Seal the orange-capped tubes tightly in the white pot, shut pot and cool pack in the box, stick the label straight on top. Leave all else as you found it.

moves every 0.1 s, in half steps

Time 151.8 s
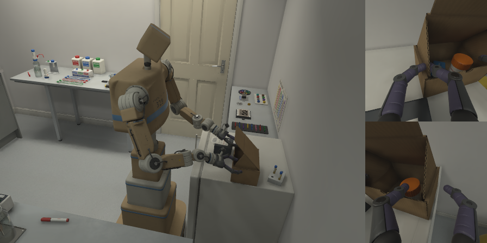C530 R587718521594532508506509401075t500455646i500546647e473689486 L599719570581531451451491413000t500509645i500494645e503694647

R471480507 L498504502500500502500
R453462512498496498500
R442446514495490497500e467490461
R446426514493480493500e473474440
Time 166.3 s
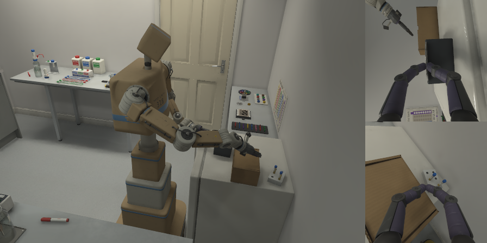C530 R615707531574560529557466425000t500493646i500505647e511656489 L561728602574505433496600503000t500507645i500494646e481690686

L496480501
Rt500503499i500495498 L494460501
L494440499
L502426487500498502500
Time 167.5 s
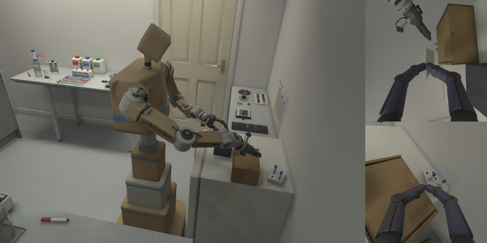C530 R615707530574560529557466425000t500492645i500505646e511656489 L579696575575515436485599506000t500507645i500495646e498693673

L551506422501498508500
L553526418501498508500
L553534420502498510500
L553536422504498510500
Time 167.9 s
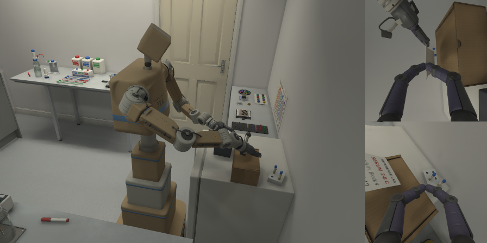C530 R615707530574560529557466425000t500492645i500505646e511656489 L590701558575520437479598507000t500507645i500495646e507693654

L547534431503498508500
L532526452501498506500
L519516470501498504500
L508508488
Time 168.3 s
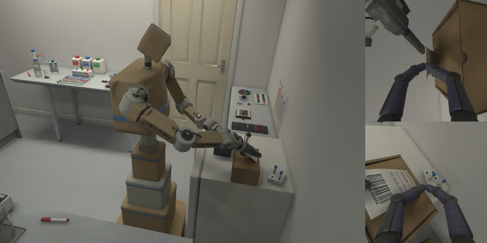C530 R615707530574560529557466425000t500492645i500505646e511656489 L597706549575524438476597508000t500507645i500495646e512689640

R496496503
L498500502
L498498502
hold
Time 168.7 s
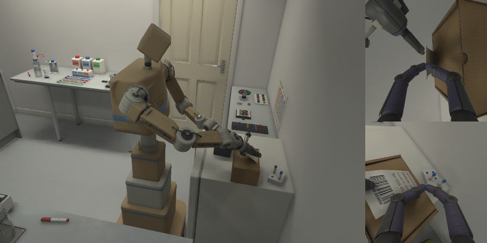C530 R615707530574560529557466425000t500492645i500505646e511656489 L597707548575524439476597508000t500507645i500495646e512689639

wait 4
R496494503
hold
hold
hold
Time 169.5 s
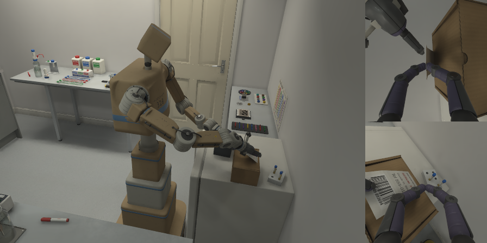C530 R615707530574560529557466425000t500492645i500505646e511656489 L597707548575524439476597508000t500507645i500495646e512689639

Rt500502499 L496500503500500502500
R496498501 L494504503501500504500
R497502505i500497498 L490510502501500506500
R495506509 L488514502502500510500
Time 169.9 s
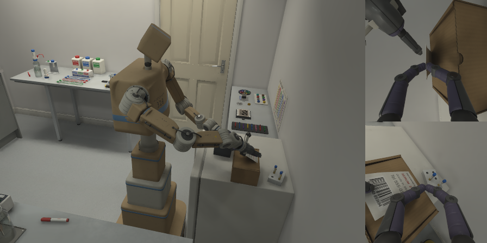C530 R615708531574560529557466425000t500492645i500505646e511656489 L596709549574527439473596509000t500507645i500495646e512689639

R493518517 L486516502502500512500
R492530524i500497499 L488516502502500510500
R492536526 L490514502501500508500
R494534521 L494508503
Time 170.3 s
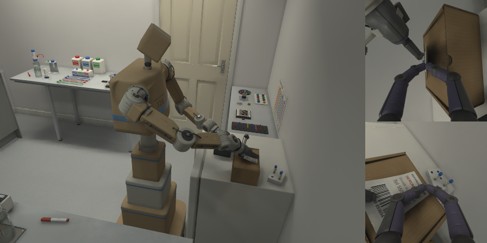C530 R614714535574560529557466425000t500492645i500505646e510659493 L594713549572532439466594510000t500507645i500495646e511690639

R494528513 L496500503500500502500
R495524507
R496516501
R494516499t500503499i500492496
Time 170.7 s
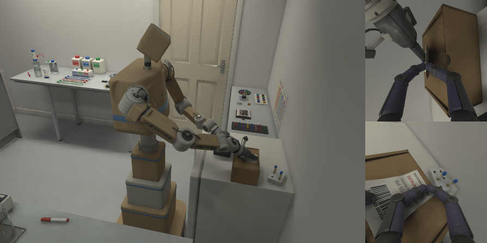C530 R614717537575559530557466425000t500494644i500506646e510661496 L594713549572533439466593510000t500507645i500495646e511689639

R495516497t500505498i500488494
hold
hold
Rt500503499i500489495 Lt500495498i500509496
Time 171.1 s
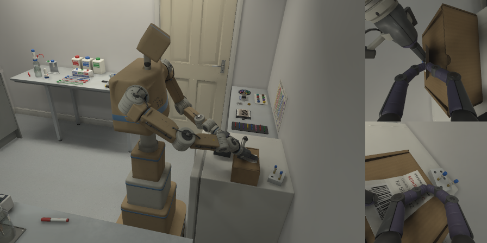C530 R614718537575559530557466425000t500495643i500506646e510661497 L594713549572533439466593510000t500507645i500495646e511689639

Rt500502499 L498492500t500498500i500503499
L496488501t500501500i500499500
Rt500501499i500490495 L496486501t500503500i500497500
Rt500501499 L494488501t500504499i500494500
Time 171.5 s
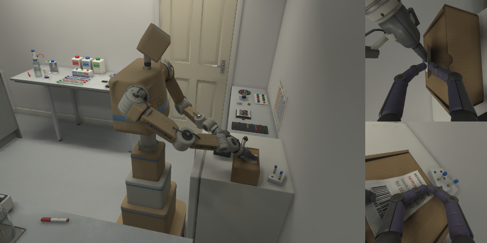C530 R614718537575559530557466425000t500495642i500506646e510661497 L594712549572533439466593510003t500513647i500493646e511689639

Ri500491495 Lt500505498i500491500
Rt500501499 L492494501t500504498
Ri500492496 Lt500502498
Rt500500499 L492496501
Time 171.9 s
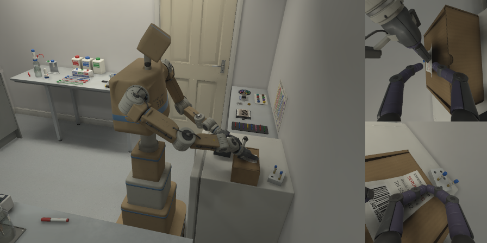C530 R614718537575559530557466425000t500494641i500506645e510661497 L594711549572533439466593510018t500521646i500486646e511690640

R493512495 L492496503
Ri500493497 L492496503t500496499
L492496503t500495499
Ri500494497 Lt500494498
